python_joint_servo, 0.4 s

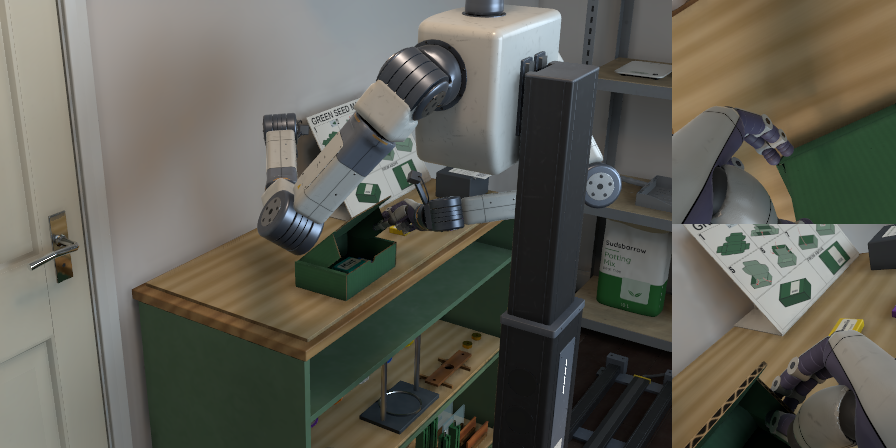R joints -33 10 -36 115 -80 -60 152, 347 -126 110, 81 25 -53, 33 -94 5, 0, tips 15 39 124, 23 54 126, 6 53 125, -10 43 56, -22 42 51. L joints 33 19 -47 101 42 -106 64, 428 54 156, -60 -17 -78, -77 -11 62, 57, tips 15 -11 124, 24 -82 125, 6 -83 125, -10 -40 66, -22 -39 59. Torso joints 888. Base. Camera -678 1542 903, 53 -76 -38, -82 -57 0
right.servo_j([-0.582, 0.169, -0.621, 2.003, -1.391, -1.042, 2.657])
right.gripper.move(0.000)
right.move_thumb(0.015, 0.039, 0.124)
right.move_index(0.023, 0.054, 0.126)
right.move_middle(0.006, 0.053, 0.125)
right.move_ring(-0.010, 0.043, 0.056)
right.move_little(-0.022, 0.042, 0.051)
left.servo_j([0.584, 0.337, -0.821, 1.766, 0.732, -1.857, 1.115])
left.gripper.move(0.057)
left.move_thumb(0.015, -0.011, 0.124)
left.move_index(0.024, -0.082, 0.125)
left.move_middle(0.006, -0.083, 0.125)
left.move_ring(-0.010, -0.040, 0.066)
left.move_little(-0.022, -0.039, 0.059)
torso.move(0.888)
base.move(0.000, 0.000, 0.000)

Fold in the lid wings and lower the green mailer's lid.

right.servo_j([-0.580, 0.174, -0.621, 1.996, -1.388, -1.036, 2.659])
right.move_thumb(0.014, 0.051, 0.119)
right.move_index(0.022, 0.047, 0.123)
right.move_middle(0.007, 0.051, 0.124)
right.move_ring(-0.011, 0.042, 0.056)
right.move_little(-0.021, 0.041, 0.052)
left.servo_j([0.774, 0.169, -1.061, 1.361, 0.888, -1.744, 0.998])
left.move_thumb(0.015, -0.010, 0.124)
left.move_index(0.024, -0.083, 0.125)
left.move_ring(-0.010, -0.040, 0.065)
left.move_little(-0.021, -0.039, 0.060)
torso.move(0.889)
